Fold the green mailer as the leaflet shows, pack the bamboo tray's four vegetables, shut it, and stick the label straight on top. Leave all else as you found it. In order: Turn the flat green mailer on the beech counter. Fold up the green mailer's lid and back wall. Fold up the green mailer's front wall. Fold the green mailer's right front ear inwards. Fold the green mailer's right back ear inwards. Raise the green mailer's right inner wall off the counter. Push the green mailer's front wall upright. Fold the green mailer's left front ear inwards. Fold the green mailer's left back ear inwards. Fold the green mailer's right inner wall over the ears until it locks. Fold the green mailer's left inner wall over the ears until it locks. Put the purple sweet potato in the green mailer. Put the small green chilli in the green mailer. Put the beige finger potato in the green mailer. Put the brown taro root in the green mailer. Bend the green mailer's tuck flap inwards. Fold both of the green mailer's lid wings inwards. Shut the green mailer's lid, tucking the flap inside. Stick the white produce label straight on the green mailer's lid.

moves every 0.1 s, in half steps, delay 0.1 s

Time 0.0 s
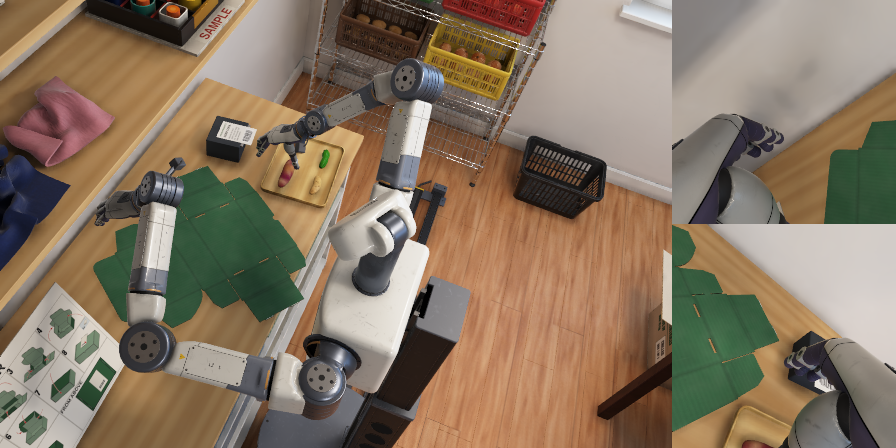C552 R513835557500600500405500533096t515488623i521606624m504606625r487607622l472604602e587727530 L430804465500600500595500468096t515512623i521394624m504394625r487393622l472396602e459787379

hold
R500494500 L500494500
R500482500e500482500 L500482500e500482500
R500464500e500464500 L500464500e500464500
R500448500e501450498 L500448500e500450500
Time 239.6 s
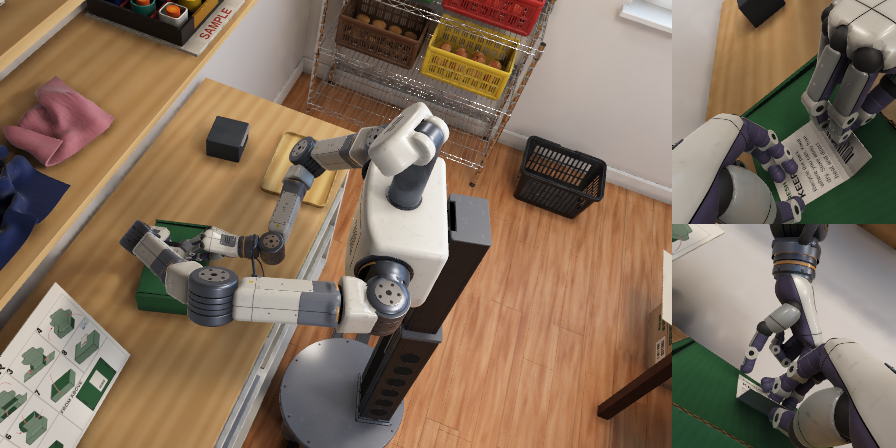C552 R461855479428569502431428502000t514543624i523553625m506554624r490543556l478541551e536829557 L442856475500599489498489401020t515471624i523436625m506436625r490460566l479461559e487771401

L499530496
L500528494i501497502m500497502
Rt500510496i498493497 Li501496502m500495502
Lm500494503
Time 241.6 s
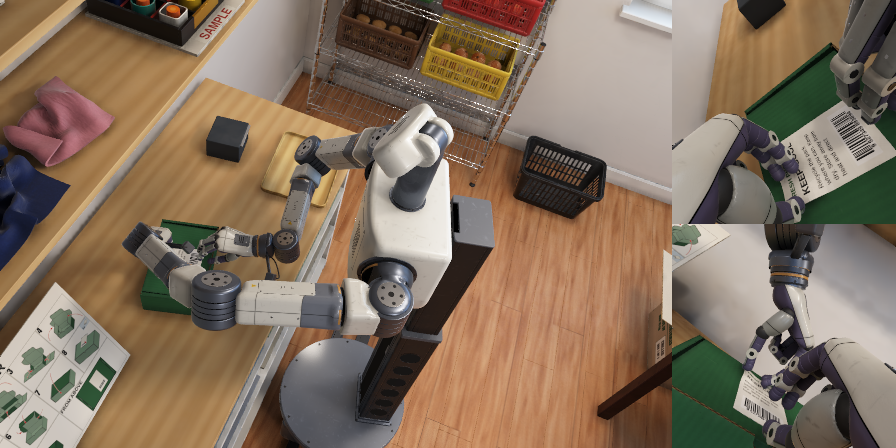C552 R471853478433574502426433502016t515530624i523561626m506561625r490541566l479539558e538830559 L443856475499600492498492400021t515471624i524435626m506434626r490460566l479461559e487772401

R491504502501500498500
Rt500501500 Lm500494502
R483492502500502492500t500505500i500494500m500495500 Li501491501
R468476504499504481500 Lm500495502
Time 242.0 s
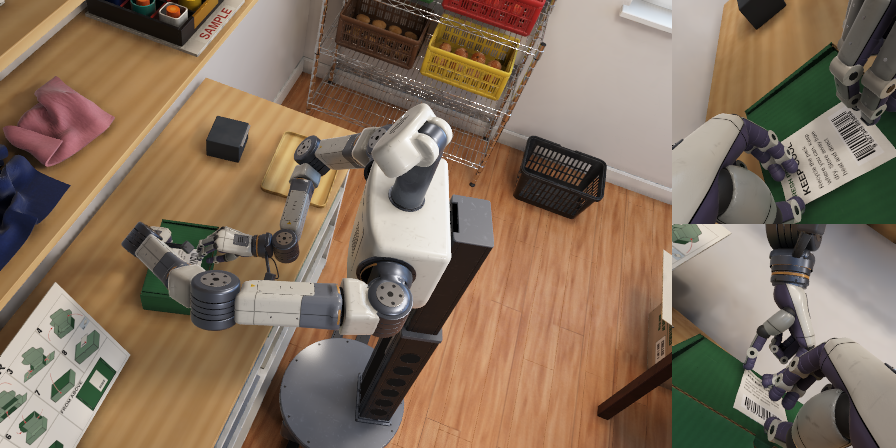C552 R471854478433574502426433502013t515532624i523561626m506561625r490541566l479539560e538829559 L443856476499600492498492400022t515471624i524434626m506434626r490460566l479461559e487772401

R447470506498504477500t500505500i500493500m500495500
R426484505t500505500i500493499m500495500e461476492 Lm500495503
R424510504t500505500m500495500e472484490 Lm500495503
R437534504t500505500m500495500e484494490 Li501492502m500496503
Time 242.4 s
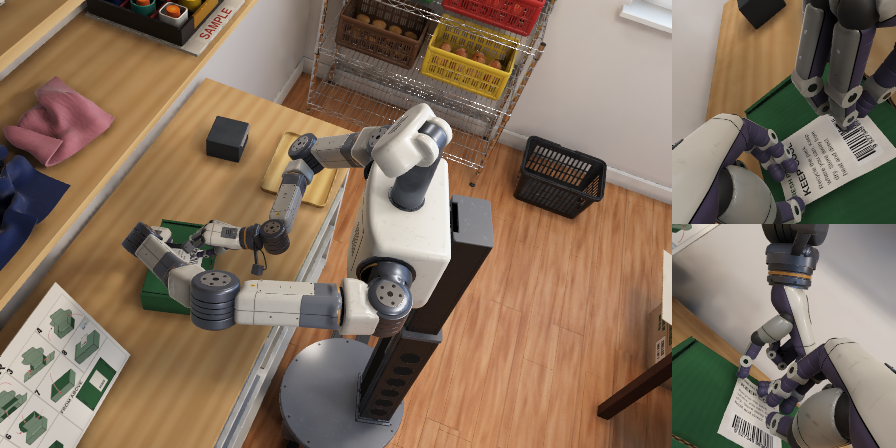C552 R462849479442581503419442504000t515539625i524552626m506554625r490541566l479539560e531826557 L443856476499600492498492400022t515471624i524435625m506434625r490460566l479461559e487772401

R462544504t500503499i500498500m500499499
R483540502t500507497i499496499m500497498r500500498l500500498
R504528501t500508497m500497498r500500497l501500497
R523516500t500504499i499498499m500498500
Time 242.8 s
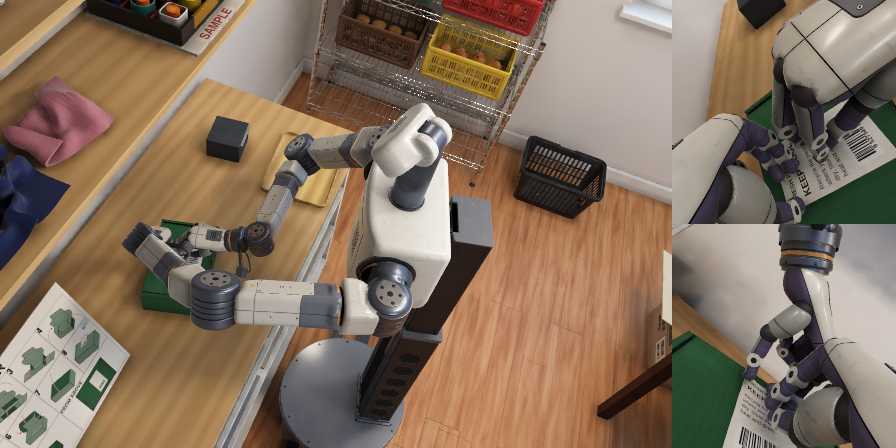C552 R456856479442581503419442504000t515542624i524550626m506551625r490541565l478539559e532827556 L443856476499600492497492400021t515471624i524435625m506435625r490460566l479461559e487772401

R535508499r500500497l501500497 Li501492502m500496503
R540506498r500500497
R529508500l500501498
R513506499r500501498
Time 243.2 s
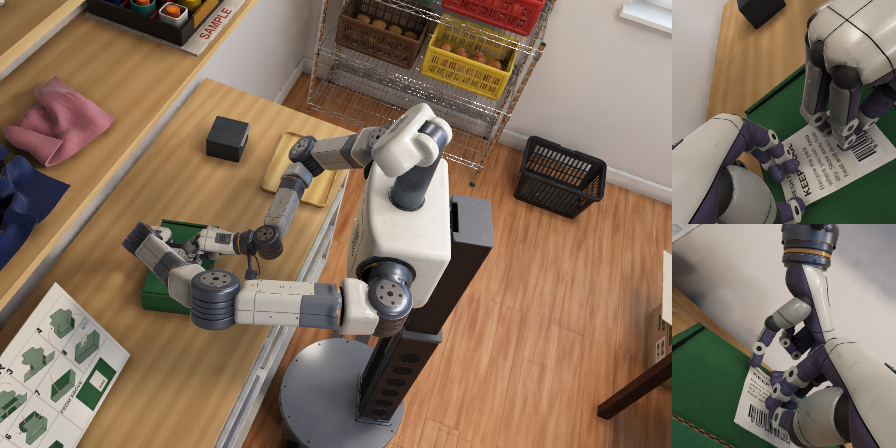C552 R464857479442581502419441504000t515542624i524551625m506551625r490540561l479539555e536829557 L443856476499600492497492400021t515471624i524435625m506435625r490460566l479461559e487772401

R500506500 Lt501499500
Rt501505499i499496499m500497499e494496500
Rt501503499i500497499m500498499
Rt501504498m500497498 Lt500498500
